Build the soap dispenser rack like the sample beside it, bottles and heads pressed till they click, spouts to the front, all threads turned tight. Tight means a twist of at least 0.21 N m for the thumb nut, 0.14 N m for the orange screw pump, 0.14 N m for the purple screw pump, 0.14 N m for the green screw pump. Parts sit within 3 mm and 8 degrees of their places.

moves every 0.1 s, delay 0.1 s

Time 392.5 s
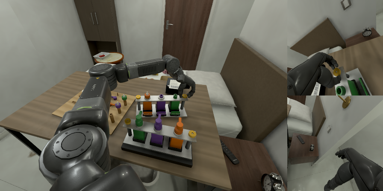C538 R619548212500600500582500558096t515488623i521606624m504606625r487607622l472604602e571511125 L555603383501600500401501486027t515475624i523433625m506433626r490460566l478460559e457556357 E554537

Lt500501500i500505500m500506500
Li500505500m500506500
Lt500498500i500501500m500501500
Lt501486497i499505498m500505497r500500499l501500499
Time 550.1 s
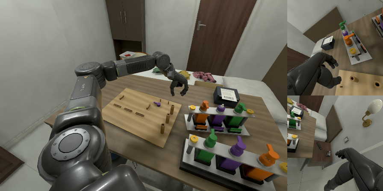C538 R619548212500600500582500558096t515488623i521606624m504606625r487607622l472604602e571511125 L541599383500600500401500486034t515477624i524429625m506429625r490460566l478461560e446553355 E554537

L456528519500494500500
L461531517500495500500
L468532514500495500500
L479529509500496501500
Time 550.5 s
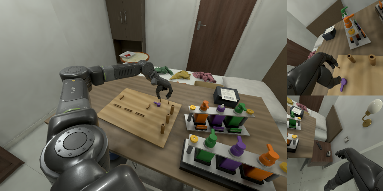C538 R619548212500600500582500558096t515488623i521606624m504606625r487607622l472604602e572511125 L524611390501600500402501479034t515477624i524429625m506429625r490460566l478461560e434555350 E554537

L490522505500497501500
L497512502
L500504500500499500500
hold
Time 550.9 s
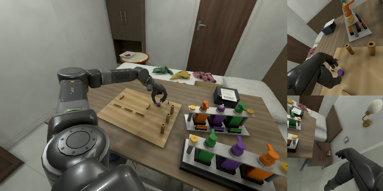C538 R619548212500600500582500558096t515488623i521606624m504606625r487607622l472604602e571511125 L519619392500600500403500475034t515477624i524429625m506429625r490460566l478461560e431555349 E554537

hold
hold
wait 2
L503500500
hold
